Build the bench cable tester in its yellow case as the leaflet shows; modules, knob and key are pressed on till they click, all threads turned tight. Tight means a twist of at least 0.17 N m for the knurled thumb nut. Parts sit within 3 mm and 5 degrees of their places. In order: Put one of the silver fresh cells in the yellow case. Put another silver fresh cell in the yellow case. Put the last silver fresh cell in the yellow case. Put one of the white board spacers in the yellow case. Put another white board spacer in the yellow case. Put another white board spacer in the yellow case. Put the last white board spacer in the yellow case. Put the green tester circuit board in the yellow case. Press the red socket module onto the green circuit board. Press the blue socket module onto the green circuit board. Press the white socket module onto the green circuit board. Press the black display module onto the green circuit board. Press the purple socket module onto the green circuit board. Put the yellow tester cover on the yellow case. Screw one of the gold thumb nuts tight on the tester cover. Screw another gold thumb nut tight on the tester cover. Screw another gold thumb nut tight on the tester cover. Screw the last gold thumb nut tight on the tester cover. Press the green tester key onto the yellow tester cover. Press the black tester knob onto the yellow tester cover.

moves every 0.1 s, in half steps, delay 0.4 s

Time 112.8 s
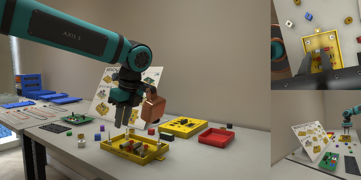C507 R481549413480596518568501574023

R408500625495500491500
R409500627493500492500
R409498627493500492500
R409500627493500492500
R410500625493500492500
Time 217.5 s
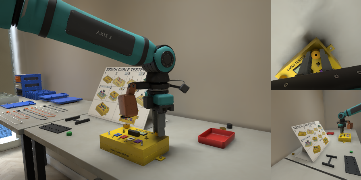C507 R515555401500600500519500402022

R498502501502638499500
R498502501502638499500
R498502501502638499500
R498502501502638499500
R498502501502638499500
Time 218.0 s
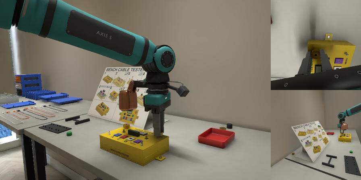C507 R515555401500600500437500422022

R498502501502638499500
R500502500502638499500
R500502500502638499500
R500502500500638500500
R498502501500638500500
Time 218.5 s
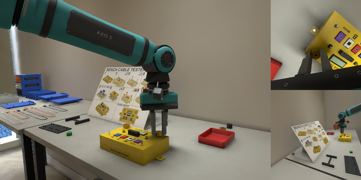C507 R515555401500600500402500521022

R498502501500638500500
R498502501500638500500
R497502499500638500500
R497502499500638500500
R497502499500638500500
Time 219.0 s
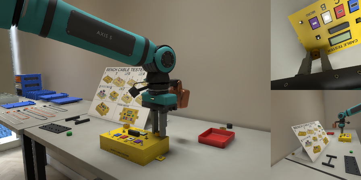C507 R515555401500600500466500594022

R497502499500638500500
R498502501500638500500
R498502501500638500500
R498502501500638500500
R498502501500638500500
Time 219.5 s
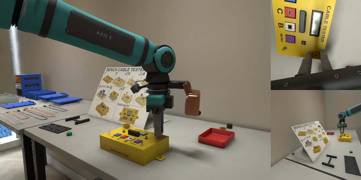C507 R515555401500600500553500584022

R498502501501638502500
R498502501501638502500
R498502501501638502500
R498502501500618500500
R498502501500574500500
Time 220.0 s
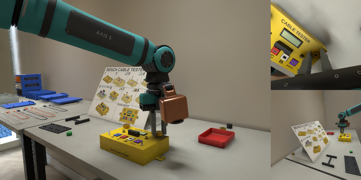C507 R515555401500600500600500500022

R498502501502534499500
hold
hold
hold
R498502501500484500510
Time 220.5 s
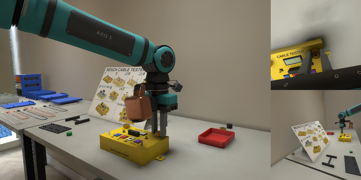C507 R515555401500600500567500426022

R498502501500462500509
R497500499500424500500
R497498499500394500500
R499496498500372500500
R500498500500366500500
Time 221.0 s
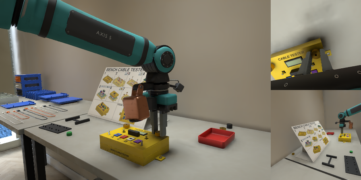C507 R515556401500600500570500428032

R499498498500364500500
R497498499500364500500
R497498499499362498500
R497496499499362498500
R499496498501362497500
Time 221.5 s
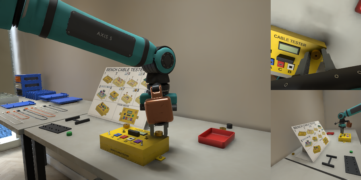C507 R515556401500600500600500501031

R499496498500364500500
R500498500500364500500
R498498501500364500500
R498498501502364499500
R497498499502364499500
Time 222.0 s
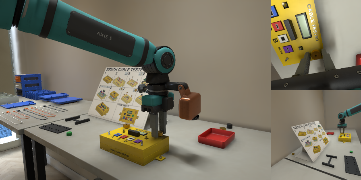C507 R515556401500600500552500586031

R497498499500364500500
R497498499500364500500
R499498498500362500500
R499498498500362500500
R499498498500364500500
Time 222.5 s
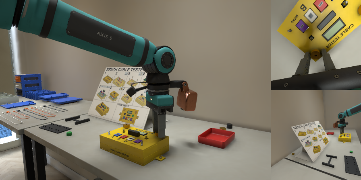C507 R515556401500600500455500589031

R498496501500364500500
R498496501500364500500
R497496499500364500500
R499498498500364500500
R499498498500364500500
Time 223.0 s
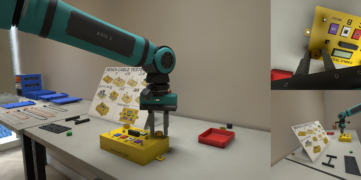C507 R515556401500600500400500510031

R500498500500362500500
R498498501500362500500
R497498499500362500500
R497498499500364500500
R499498498498384501500
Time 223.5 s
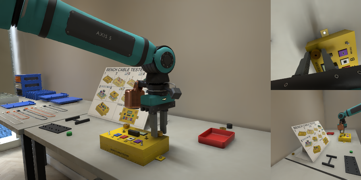C507 R515555401500600500447501415031

R499498498498426501500
hold
hold
hold
R498498501
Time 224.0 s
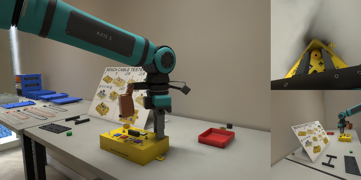C507 R515555401500600500534500406031

R498498501501508497485
R498498501501524497500
R497498499500552500500
R497496499500588500500
R497496499500616500500
R497496499500632500491
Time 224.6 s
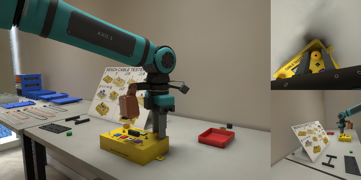C507 R515556401500600500535500406024

R497496499501636502500
R498496501500636500500
R498496501502636499500
R498496501502636499500
R498496501502636499500
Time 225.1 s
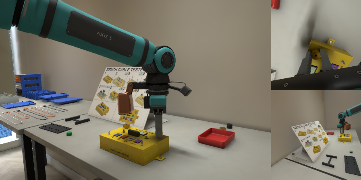C507 R515556401500600500465500406023

R498496501502636499500
R498496501502638499500
R498496501502638499500
R498496501502638499500
R498496501502636499500
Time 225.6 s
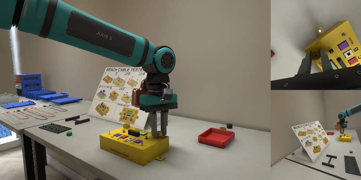C507 R515556400500600500402500479023

R500496500502636499500
R500496500502636499500
R500496500500636500500
R500496500500636500500
R500496500500638500500
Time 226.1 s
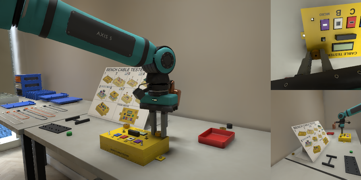C507 R515556400500600500438500579023

R500496500500638500500
R500496500500638500500
R500496500500636500500
R500496500500636500500
R499496498500636500500
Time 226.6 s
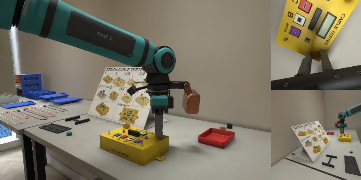C507 R515556401500600500524500597023

R499496498500636500500
R499496498500638500500
R499496498500638500500
R499496498500638500500
R499496498500634500500
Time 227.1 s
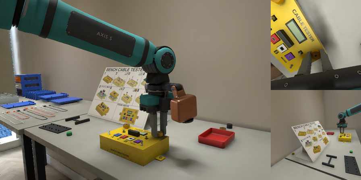C507 R515556401500600500595500531023

R497496499500600500500
R497496499500556500500
hold
hold
hold
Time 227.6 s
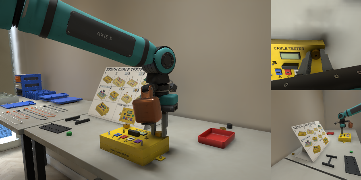C507 R515556401500600500577500437023

R497496499500484500510
R497496499500462500507
R497496499500424500500
R500498500500394500500
R500500500500372500500
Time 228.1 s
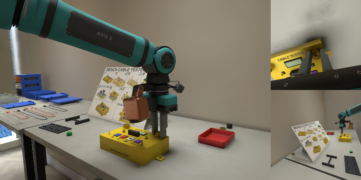C507 R515556401500600500568500426029

R500498500500366500500
R497498499499364498500
R497498499499364498500
R497498499499362498500
R497498499500362500500
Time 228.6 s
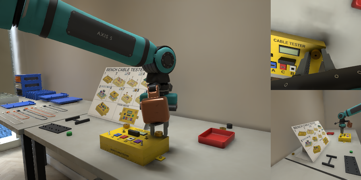C507 R515556401500600500600500491030

R499498498500362500500
R497498499500364500500
R500498500502364499500
R498498501502364499500
R499498498502364499500
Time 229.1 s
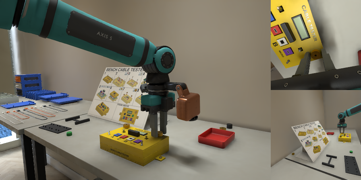C507 R515556401500600500560500580030

R497496499500364500500
R497496499500364500500
R497496499500362500500
R499498498502362499500
R499498498502364499500
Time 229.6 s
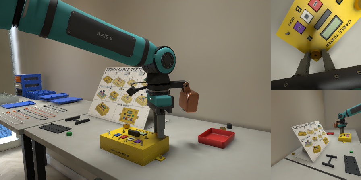C507 R515556401500600500465500594030

R500498500500364500500
R498498501500364500500
R498498501500364500500
R497498499500364500500
R499498498500364500500
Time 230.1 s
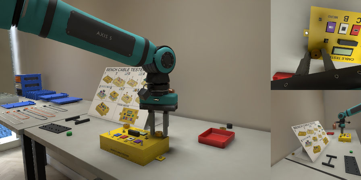C507 R515555401500600500402500520030

R499498498500362500500
R499498498500362500500
R497498499500364500500
R497498499500364500500
R498498501500364500500
